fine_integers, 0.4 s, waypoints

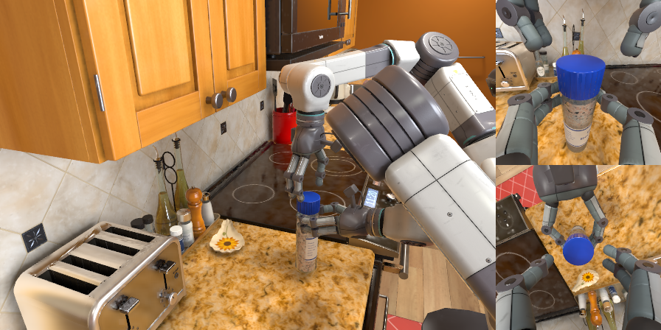R 464 -115 253, 0 0 -100, 33 95 0, 74, tips 0 -46 146, 12 45 147, -12 45 147. L 461 -114 177, 96 -20 -21, -21 -98 0, 42, tips 0 31 144, 12 -27 146, -12 -28 146. Camera 282 602 610, 39 -84 -38, -91 -41 -4
46433,-11504,25317,-5207,-30969,-21,7387,0,-4626,14585,1151,4471,14657,-1152,4471,14657,46143,-11389,17727,23342,-2412,18872,4183,0,3112,14443,1151,-2749,14600,-1152,-2813,14621

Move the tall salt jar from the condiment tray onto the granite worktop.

46383,-11515,24795,-5202,-30973,-22,7033,0,-4426,14584,1151,4171,14657,-1151,4171,14657,46135,-11351,17827,23333,-2407,18873,2782,0,-907,12579,1152,536,13305,-1152,467,13393
